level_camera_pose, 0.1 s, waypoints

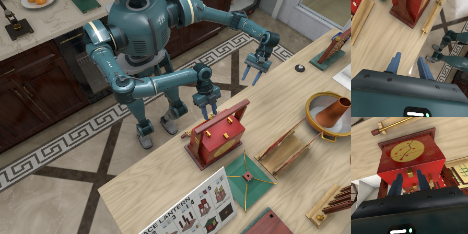R 146 850 525, 23 90 -37, 84 0 55, 38. L 354 866 729, -27 89 -36, -80 0 60, 45. Base. Camera 1064, -1 86 52, 100 1 0
R537712381523590463584500555038 L588716432473589464420500560045 B500500500

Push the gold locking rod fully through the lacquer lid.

R532708384523590463584501555038
